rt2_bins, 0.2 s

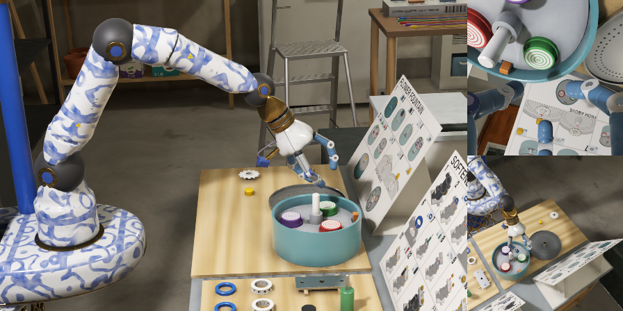R 647 -13 156, 54 -1 -84, 19 98 11, 52, tips 0 -34 146, 29 17 146, -29 17 147. Base. Camera 375 -1635 879, 4 93 -38, 100 -7 -5

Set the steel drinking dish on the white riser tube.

0 126 163 113 136 133 131 161 128 128 128 128 128 128 128 128 128 128 128 128
